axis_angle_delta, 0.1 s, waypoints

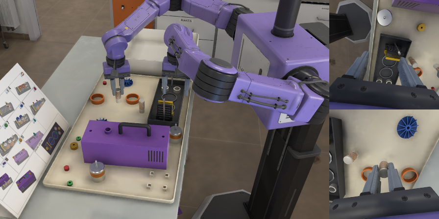R 545 -237 965, 1 0 -100, 100 2 1, 21. L 349 -110 1030, 0 0 -100, 93 -36 0, 67. Base. Camera 628 876 1742, -19 -76 -62, -98 22 2

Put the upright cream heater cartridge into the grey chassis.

right position: -3.6 -1.4 2.4; rotation: -0.02 0.17 0.98 2.1; gripper: 0.0
left position: 0.0 -0.1 0.0; rotation: -0.19 -0.94 0.28 0.3
base: 0.1 0.0 0.0
